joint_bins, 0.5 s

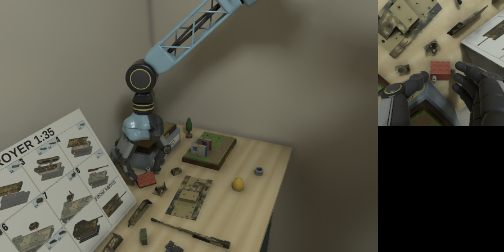R joints -30 92 45 64 -59 46 -27, 508 652 52, -11 7 -99, -29 95 10, 59, tips 0 -42 176, 30 41 178, 0 41 178, -30 41 178. Torso joints 819. Camera -302 631 610, 88 -13 -47, -15 -99 -1

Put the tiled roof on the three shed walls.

127 136 129 121 125 128 126 104 128 128 128 128 128 128 128 128 128 128 128 128 129
